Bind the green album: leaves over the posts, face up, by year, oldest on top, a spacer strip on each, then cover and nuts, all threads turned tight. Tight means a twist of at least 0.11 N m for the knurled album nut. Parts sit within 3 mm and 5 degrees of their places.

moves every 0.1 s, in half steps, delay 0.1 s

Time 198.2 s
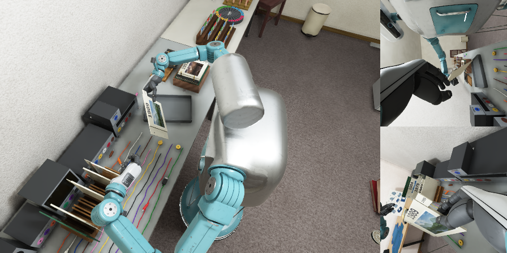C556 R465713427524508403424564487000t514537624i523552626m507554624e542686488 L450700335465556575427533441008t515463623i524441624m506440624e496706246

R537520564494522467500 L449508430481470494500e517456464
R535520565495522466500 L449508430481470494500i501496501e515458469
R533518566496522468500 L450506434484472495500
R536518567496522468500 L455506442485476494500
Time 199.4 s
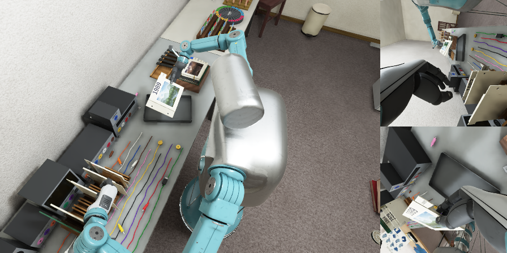C556 R486725469473498404483599503000t514537624i525550625m506554625e567673492 L431703310448572545455521413014t515468624i524438625m507438625e501691236

R527512547498516476500
R521510534498512483500
R511506521499508489500
R505502509
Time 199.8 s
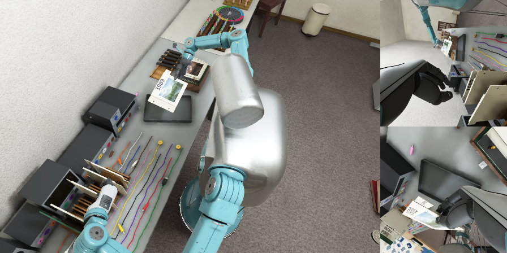C556 R491728478462502407500600502000t514537624i525550625m506554625e569671492 L431703310448572545455521413014t515468624i524438625m507438625e501691236

hold
hold
B500499500
B499494500
Rt505518494 B496485500
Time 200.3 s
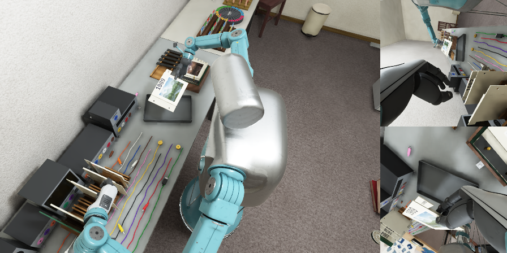C556 R491728479462502408501600502000t514537624i525550625m506554625e569671492 L431703310448572545455521413014t515468624i524438625m507438625e501691236

B494474500
R503502505 B492463499
B490454499
L499500503 B488447499
